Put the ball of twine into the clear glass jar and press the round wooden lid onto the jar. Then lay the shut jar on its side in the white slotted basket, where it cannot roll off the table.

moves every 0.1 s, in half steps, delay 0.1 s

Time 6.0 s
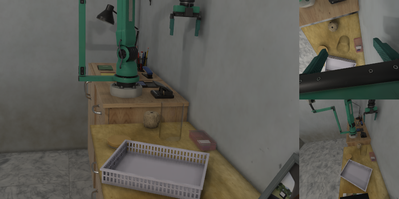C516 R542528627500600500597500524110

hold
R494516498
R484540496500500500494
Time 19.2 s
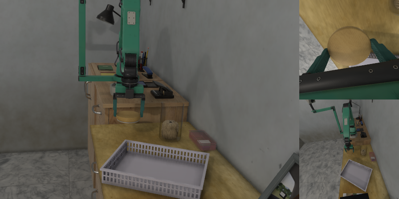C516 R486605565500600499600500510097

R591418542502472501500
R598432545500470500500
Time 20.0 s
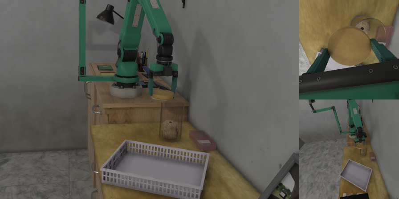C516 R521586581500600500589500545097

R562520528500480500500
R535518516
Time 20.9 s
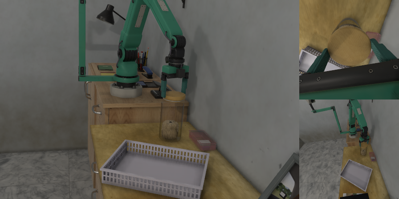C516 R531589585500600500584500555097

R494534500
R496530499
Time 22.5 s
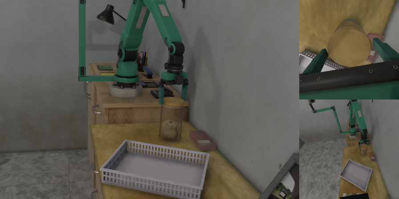C516 R530596585500600500584500554110

R501508498517500511500
R501514496526500516500
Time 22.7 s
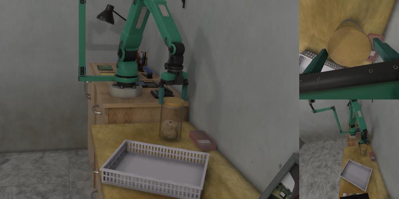C516 R530596585499600501584500554110

R501518496533500521500
R503520497538500523500
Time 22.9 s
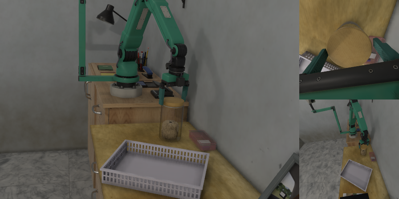C516 R531597585495600508584500554110

R503522499539500526500
R503522499539500526500
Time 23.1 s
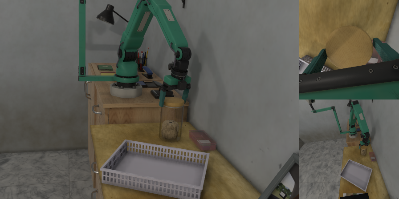C516 R531599585488598518584500554110

R501522498539500526500
R501520498539500526500
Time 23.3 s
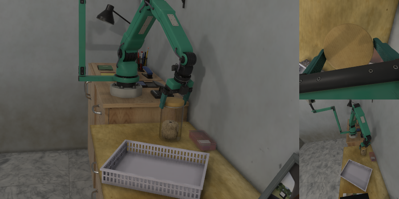C516 R531600585481593530584500554110

R501520498540500524500
R501522498540500524500
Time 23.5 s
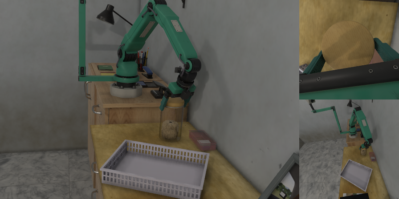C516 R531602584474588540584500554110

R501522498540500524500
R501524498539500526500
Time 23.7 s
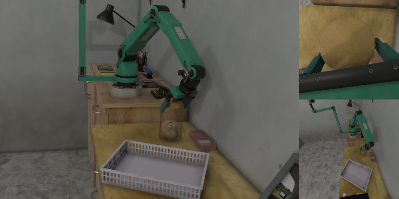C516 R531604584467580550584500554110

R499528502539500526500
R495538507539500526500
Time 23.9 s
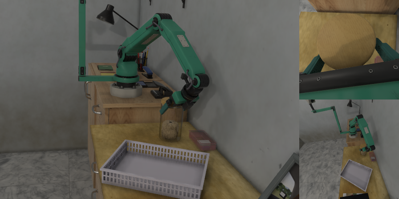C516 R531606584462571559584500554110

R493548512538500523500
R490552515530500518500
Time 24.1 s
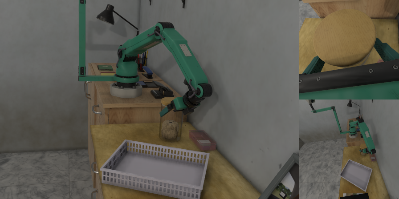C516 R531608584457561567584500554110

R490550515521500512500
R493534512
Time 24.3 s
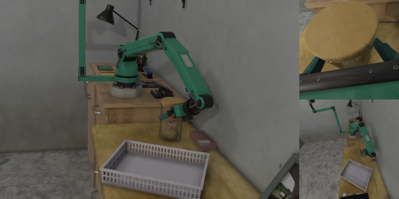C516 R530613586453551572584500554110

R495518507505500504500
R499506502
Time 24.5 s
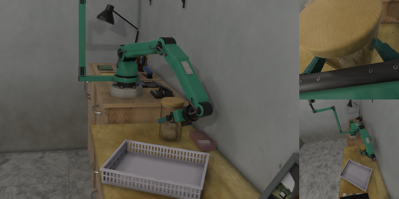C516 R529617587452546575584500554110

R500502500500500500470
hold
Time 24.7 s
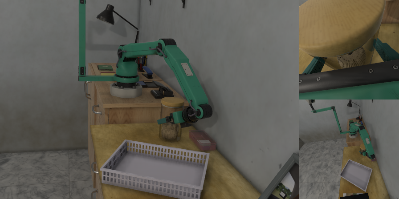C516 R529617587452545575584500554110

hold
hold
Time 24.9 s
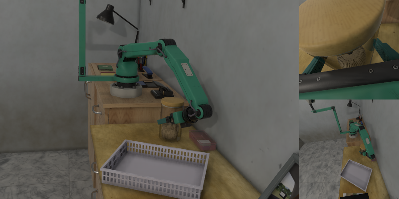C516 R529617587452545575584500554106

hold
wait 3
R500476494494500498500
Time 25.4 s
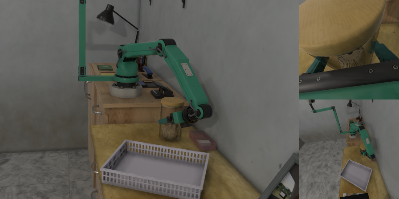C516 R529617587452545575584500554099

R499454487490502494500
R498434471479506488500
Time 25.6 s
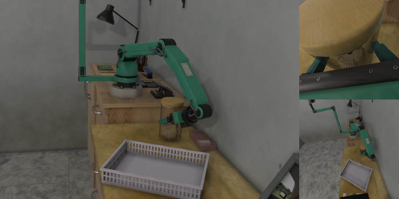C516 R529617587452546575584500554099

R496430455472508483500
R493436440465510480500
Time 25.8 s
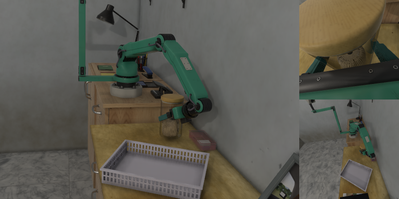C516 R529612585454551573585500553099

R491444428463512479500
R488456420461512478500
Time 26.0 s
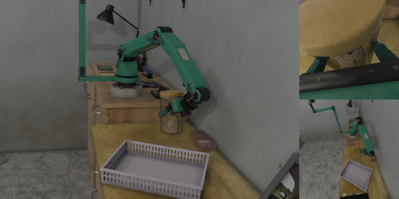C516 R529606580460561568586500551099

R488464416461512478500
R487470411460512480500
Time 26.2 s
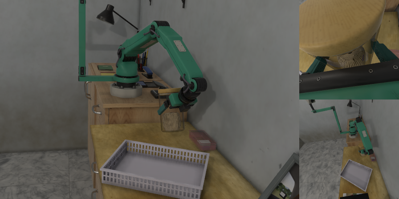C516 R528603574466571562588500547099

R487476407460512480500
R486480404458512481500
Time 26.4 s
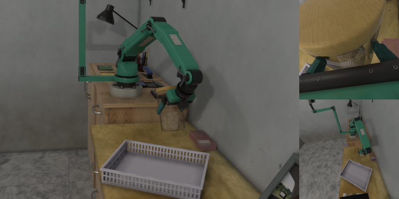C516 R526600567473579555590500544099

R486486404458512481500
R485488402457512483500
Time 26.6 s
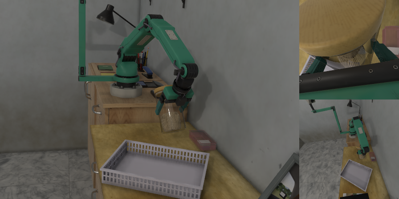C516 R525599558480587545591500541099

R485492402457512483500
R483496399457512483500
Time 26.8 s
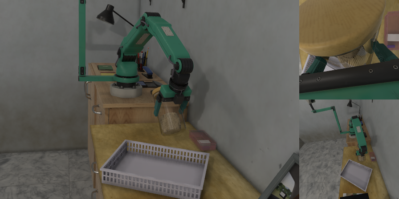C516 R524598550486593535593500538099

R483500399456510485500
R483504399456510485500
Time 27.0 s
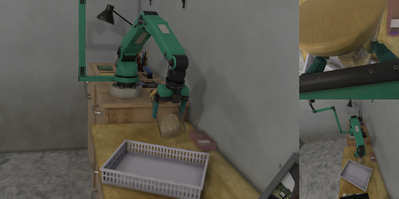C516 R522598542492597523594500534099

R483508399456510485500
R483512399454508486500
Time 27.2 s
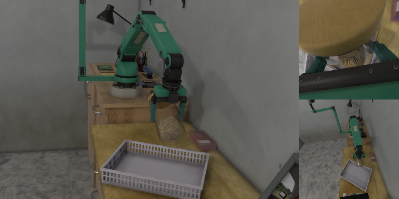C516 R521598533496599511595500531099

R483518401454508486500
R484524404454508486500
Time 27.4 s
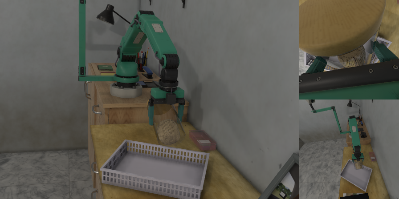C516 R519599525501600498596500529099

R483532405455508489500
R486542415455506489500
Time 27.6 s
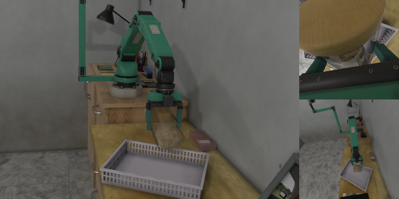C516 R518602516504599485596500527099

R487552428457504490500
R490554449466504493500
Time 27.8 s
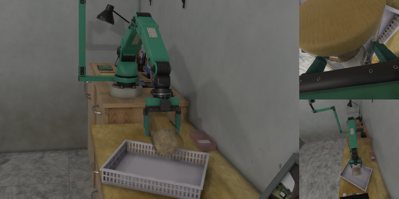C516 R517605509507596472597500525099

R493550467476502495500
R498536482
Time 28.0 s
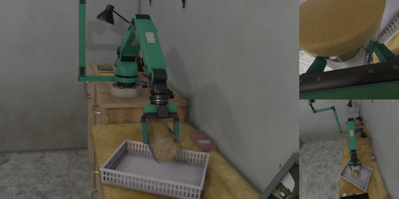C516 R516610503509592461597500523099

hold
hold
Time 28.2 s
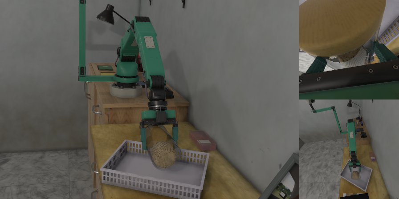C516 R515614502510590457597500523099

R500496500498500499500
hold
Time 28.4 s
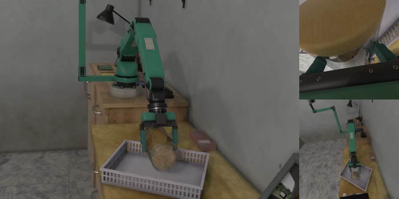C516 R515615501510590457597500523099

R500496500498500499500
hold
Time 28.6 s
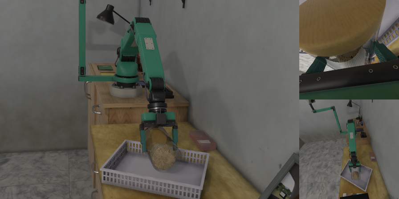C516 R515615501510589456597500523099

R500498500498500499500
hold
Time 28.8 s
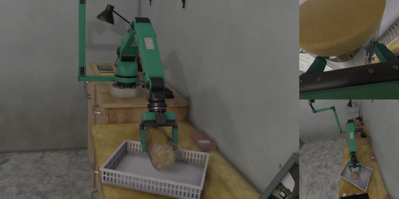C516 R515615501510589456597500523099

hold
hold
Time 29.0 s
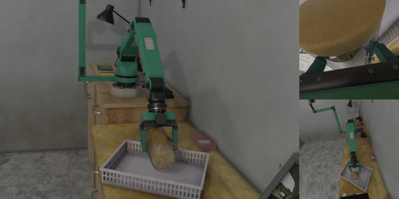C516 R515615501510589456597500523099

R501518498
R501540498
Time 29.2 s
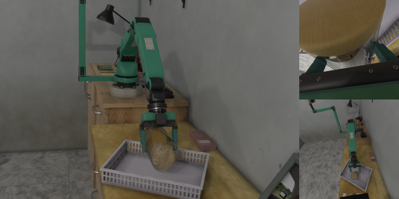C516 R515615501510589456597500523099

R499556497
R500554496
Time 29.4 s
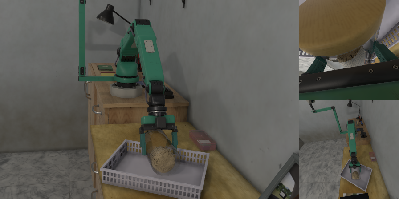C516 R515619501510589456597500523099

R499544497
R500532500
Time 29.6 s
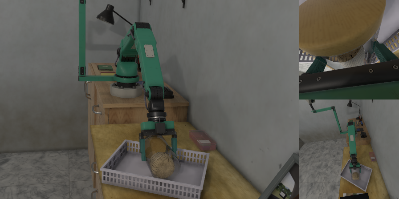C516 R515624501510589456597500523099

R500516500
R500506500
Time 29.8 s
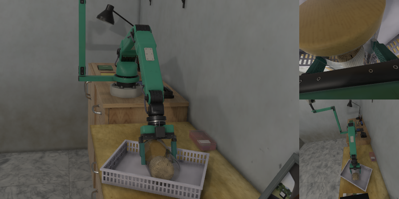C516 R515627501510589456597500523099

hold
hold
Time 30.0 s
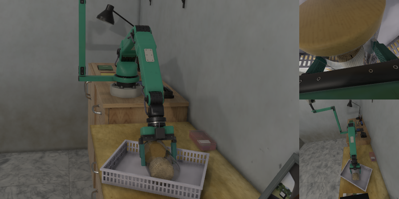C516 R515628501510589456597500523099

R500500500500500500511
hold
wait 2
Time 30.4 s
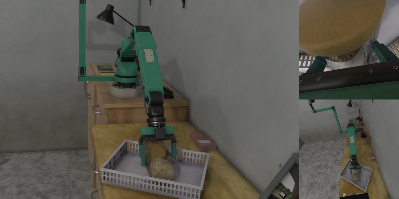C516 R515628500510589456597500523106

R499498504
R498478512
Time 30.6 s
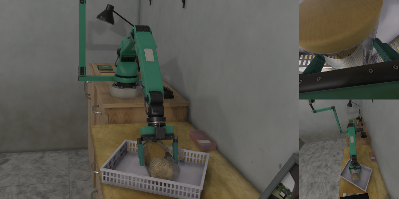C516 R515627500510589456597500523110

R496450522
R491418533
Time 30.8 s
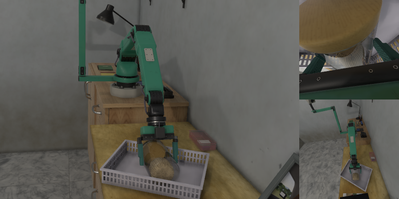C516 R515626501510589456597500523110

R491394539
R492380538
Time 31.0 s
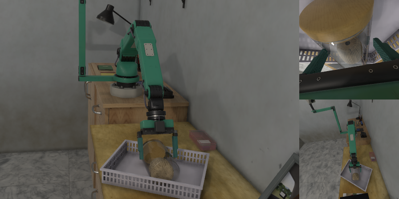C516 R515620503510589456597500523110

R491382533
R494400526
